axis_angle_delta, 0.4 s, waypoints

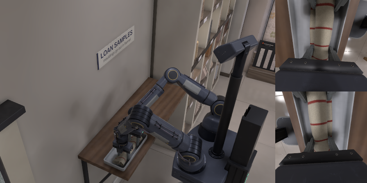R 452 134 21, -1 8 -100, 99 10 0, 45. L 439 256 22, 1 -9 -100, -99 -11 0, 52. Base. Camera -262 1201 1373, 44 -67 -60, -83 -56 2

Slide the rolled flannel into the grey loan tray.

right position: 0.0 0.0 -0.1; rotation: -0.78 -0.62 0.03 0.1; gripper: 6.4
left position: 0.0 0.0 0.0; rotation: -0.33 -0.93 -0.18 0.2; gripper: 6.4
base: 0.0 0.0 0.0
